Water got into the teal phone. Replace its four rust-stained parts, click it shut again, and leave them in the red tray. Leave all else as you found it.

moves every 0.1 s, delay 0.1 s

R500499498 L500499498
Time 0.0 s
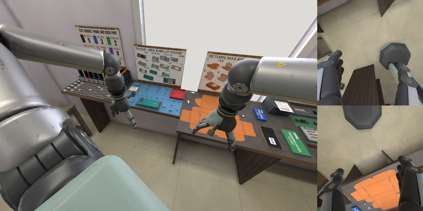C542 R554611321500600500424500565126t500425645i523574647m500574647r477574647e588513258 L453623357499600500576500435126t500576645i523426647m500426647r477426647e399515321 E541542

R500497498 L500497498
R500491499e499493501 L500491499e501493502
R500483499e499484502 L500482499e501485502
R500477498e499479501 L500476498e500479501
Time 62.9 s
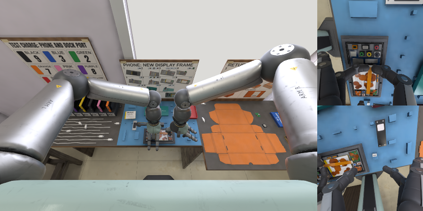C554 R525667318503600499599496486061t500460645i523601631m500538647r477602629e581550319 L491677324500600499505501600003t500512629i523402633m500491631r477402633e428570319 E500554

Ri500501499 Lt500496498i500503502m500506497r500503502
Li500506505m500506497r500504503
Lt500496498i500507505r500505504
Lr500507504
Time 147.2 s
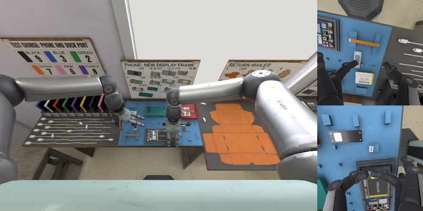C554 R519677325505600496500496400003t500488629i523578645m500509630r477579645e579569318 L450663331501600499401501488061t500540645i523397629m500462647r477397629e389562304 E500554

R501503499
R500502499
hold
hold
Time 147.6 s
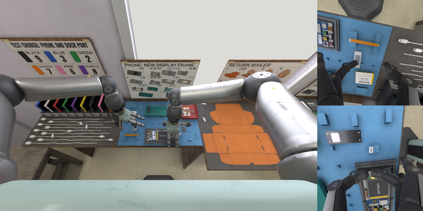C554 R519678325503600495499495400003t500488629i523578645m500509630r477579645e579570317 L450663331501600499401501488061t500540645i523397629m500462647r477397629e388562304 E500554

R501501500
R502501500
R503501501
R503501501
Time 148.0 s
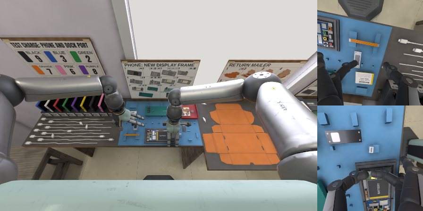C554 R519678325503600495499495400003t500488629i523578645m500509630r477579645e580570318 L450663331501600499401501488061t500540645i523397629m500462647r477397629e389562304 E500554

R502500500501500499500
R502500500503500497500
R501501500503500496500
R501501499502501497500
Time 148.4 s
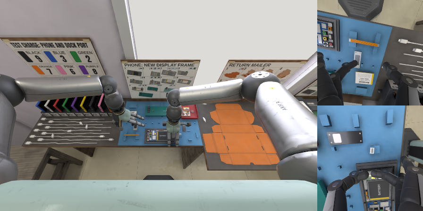C554 R519678325507600498500498400003t500488629i523578645m500509630r477579644e578570318 L450663331501600499401501488061t500540645i523397629m500462647r477397629e389562304 E500554

R501501499502501498500
hold
hold
hold
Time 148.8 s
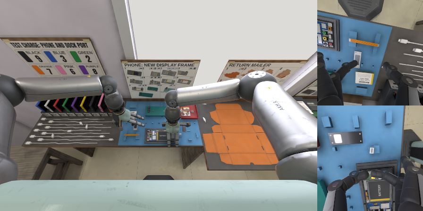C554 R519678325508600499499499400003t500488629i523578645m500509630r477580644e577570318 L450663331501600499401501488061t500540645i523397629m500462647r477397629e389562304 E500554

R501500499t500502499m500496498
R500499499500500500500t500501500m500499500r500499500
Rt500499500m500501500r500501500
Rr500501500
Rt500498500m500502500
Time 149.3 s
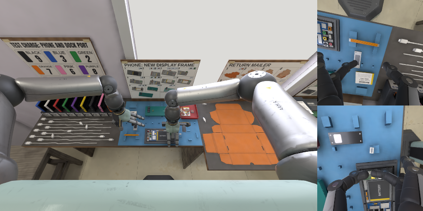C554 R519678325508600498499498400004t500488629i523578645m500509631r477581644e576570318 L450663331501600499401501488061t500540645i523397629m500462647r477397629e389562304 E500554

Rt500498500m500502500r500499500
R501499498t500496500m500504500
R501497499t500497500
R501494499
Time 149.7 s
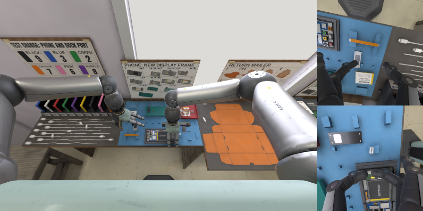C554 R519678325508600499499499400010t500485629i523578645m500513631r477580644e577570318 L450663331501600499401501488061t500540645i523397629m500462647r477397629e389562304 E500554

R500492499i500507497m500502500r500506497
R500490499i500514492r500512494e499491502
R501489499i500516490r500513492e498488503
R501492499i500516489r500513491
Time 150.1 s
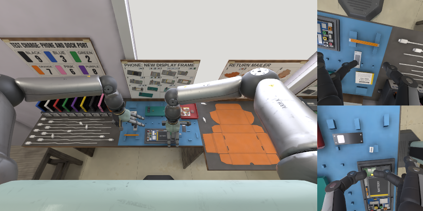C554 R519674325508600499499499400013t500484629i523589639m500514631r477590639e577566319 L450663331501600499401501488061t500540645i523397629m500462647r477397629e389562304 E500554

Ri500511492r500512491
Ri500508494r500508494
Rr500505496
Ri500503498r500503498
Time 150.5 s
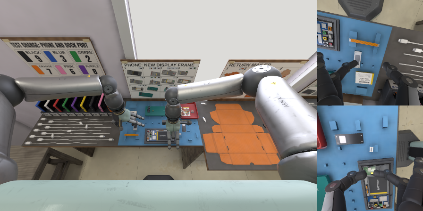C554 R519673325508600499499499400013t500484629i523602629m500514631r477602629e577565319 L450663331501600499401501488061t500540645i523397629m500462647r477397629e389562304 E500554

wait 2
R504494498 L501500506
R509489497501499501500i500502498 L501502513
R520494496501499504500i500502498 L502504521
R529504494501500506500 L503504527
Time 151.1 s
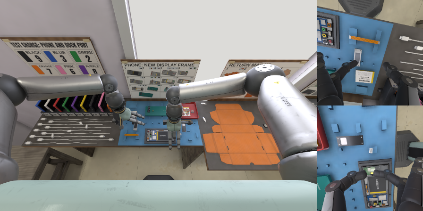C554 R522670325507600500500500400013t500484629i523601631m500514631r477603629e584564318 L450664335501600499401501488061t500540645i523397629m500462647r477397629e391562306 E500554

R528508494500500505500 L504505534
R519507496500499504500 L504506537
R509504497 L502506535
R502501498 L502505530
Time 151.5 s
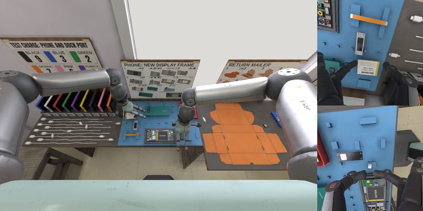C554 R531673323500600500500500400013t500484629i523601631m500514631r477603629e595565313 L451666351501600499401501488061t500540645i523397629m500462647r477397629e399564311 E500554

L501504521
R500499499 L500503514
L500501506
L501500501
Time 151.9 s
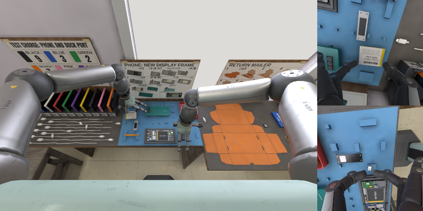C554 R532674323500600500500500400013t500484629i523601631m500514631r477603629e595565312 L451668359501600499401501488061t500540645i523397629m500462647r477397629e405565313 E500554

Le504498502
hold
hold
hold
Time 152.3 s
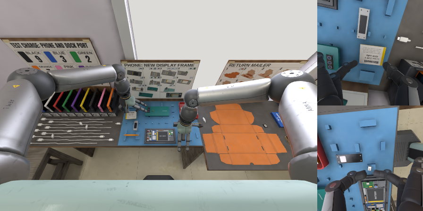C554 R532674323500600500500500400013t500484629i523601631m500514631r477603629e595565313 L451669360501600499401501488061t500540645i523397629m500462647r477397629e405564313 E500554

hold
hold
R500504499500504500500
R499509499501507500500
R499510499501508501500
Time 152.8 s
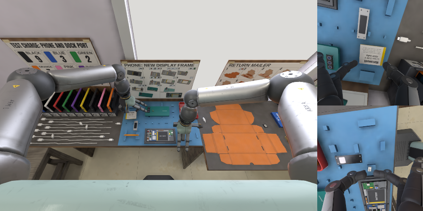C554 R532676323500600500495500400013t500484629i523601631m500514631r477603629e595567312 L451669360501600499401501488061t500540645i523397629m500462647r477397629e405564313 E500554

R500509500500507501500
R500507500500505500500
R499504499500504500500
R500501499
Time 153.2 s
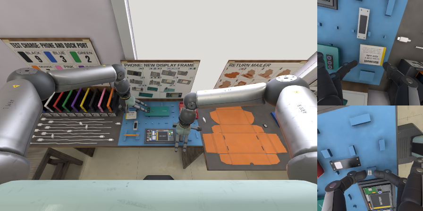C554 R531679323500600500487500401013t500484629i523601631m500514631r477603629e594569312 L451669359501600499401501488061t500540645i523397629m500462647r477397629e405564313 E500554

hold
hold
Rt500504500i500502498m500497500
Rt500505500m500495500
Rt500505500
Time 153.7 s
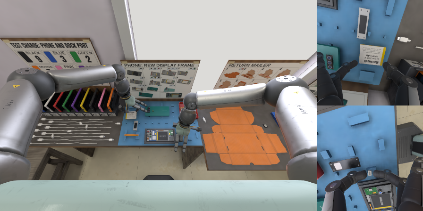C554 R532679323499600500486500401009t500486629i523600631m500512630r477603629e595570312 L451669360501600499401501488061t500540645i523397629m500462647r477397629e405564313 E500554

Rt500499500m500495500
Rm500495500
R500500498m500495500
Rt500502499i500502498m500499499
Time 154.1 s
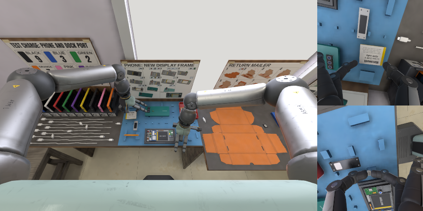C554 R532679323499600500486500401005t500485629i523600631m500507631r477603629e595570312 L451669359501600499401501488061t500540645i523397629m500462647r477397629e405564313 E500554

Rt500505498i500499500m500498498r500497502
Ri500497502r500495505
Rt500505498i500496503m500496498r500494505
Rt500505498i500496503m500495498r500494505
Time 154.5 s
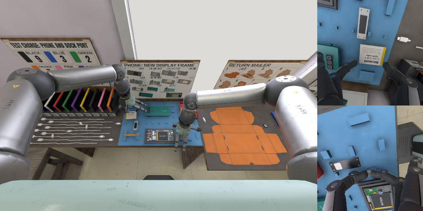C554 R532679323499600500486500401003t500487629i523594636m500508630r477598633e595570312 L451669359501600499401501488061t500540645i523397629m500462647r477397629e405564313 E500554

Ri500497502r500494505
Ri500498501r500493505
Ri500499500r500493505
hold
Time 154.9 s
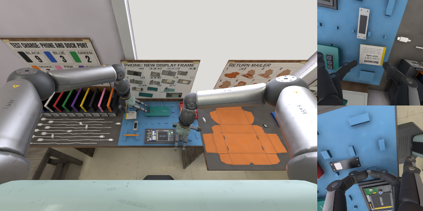C554 R532679323499600500486500401003t500487629i523586642m500507630r477591639e595569312 L451669359501600499401501488061t500540645i523397629m500462647r477397629e405564313 E500554

R500495498r500495503
R500487498
R494480498499497502500
R484477495498494505500i500504497m500494496r500497502
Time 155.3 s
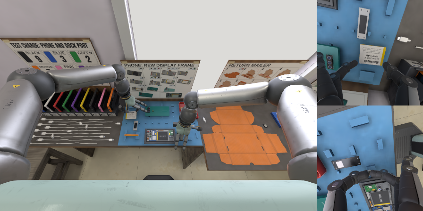C554 R531675322498600500488499401001t500489628i523585643m500507631r477586642e596567312 L451669359501600499401501488061t500540645i523397629m500462647r477397629e405564313 E500554

R475485493497493506500e493493505
R470498491496492506500
R474509492497493505500
R488515496498496503500r500501499
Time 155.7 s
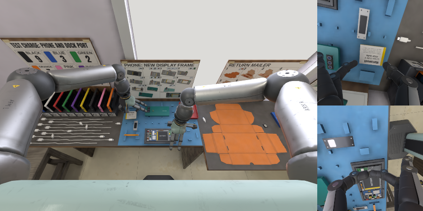C554 R519673319490599494499494400001t500489628i523584643m500508631r477584643e591567314 L451669360501600499401501488061t500540645i523397629m500462647r477397629e405564313 E500554

R497513499499498502500
R501506499
Rr500498501
hold
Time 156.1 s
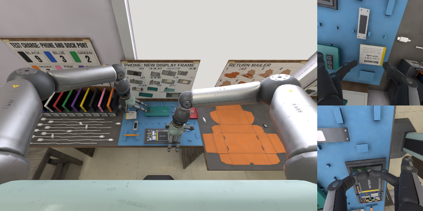C554 R518676319489599493501493400001t500489628i523584643m500508631r477585642e591570314 L451669359501600499401501488061t500540645i523397629m500462647r477397629e405564313 E500554

hold
hold
R500501499
R500503499
R500503499
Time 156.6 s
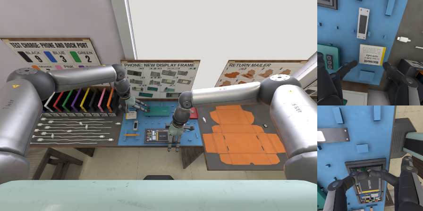C554 R518677319489599493501493400001t500489628i523584643m500508631r477583643e591570313 L451669360501600499401501488061t500540645i523397629m500462647r477397629e405564313 E500554

R500502499
R500501499t500503500m500493495r500499500
R501501499
R501500500
